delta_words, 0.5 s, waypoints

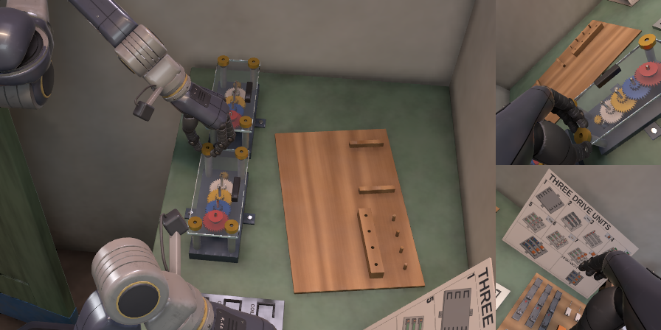R 3 861 395, 0 100 0, 100 0 -9, 96, tips 15 -12 123, 21 106 124, 4 106 125, -13 107 122, -28 104 102. L -63 1060 923, -1 100 1, -99 -1 17, 17, tips 15 -30 125, 23 -61 125, 6 -63 125, -10 -43 56, -22 -41 51. Base. Camera 1166, 1 77 64, 100 -1 0

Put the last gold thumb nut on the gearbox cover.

R right 0 tipaway 0 L right 1 tipnear 1 cw 14 open 4t500503500i500497500m500497500r500500500l500500501 B500500500
